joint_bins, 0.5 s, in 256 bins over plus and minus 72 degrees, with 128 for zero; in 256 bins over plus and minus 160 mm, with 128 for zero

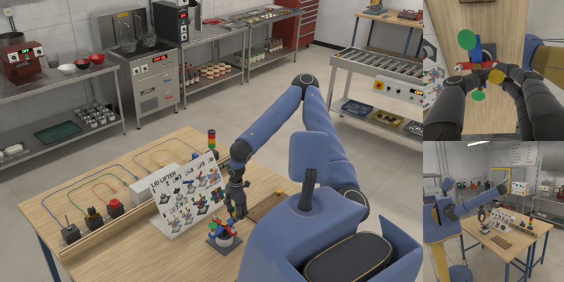R joints 119 26 -109 139 -67 12 16, 482 -55 204, 1 -1 -100, -100 -9 -1, 3, tips 0 -14 176, 15 14 178, -15 10 178. Torso joints 729. Base. Camera -509 671 1372, 72 -44 -53, -53 -85 -1

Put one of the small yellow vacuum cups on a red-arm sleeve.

123 125 126 128 128 122 130 0 128 128 128 128 128 128 128 128 128 128 128 128 128
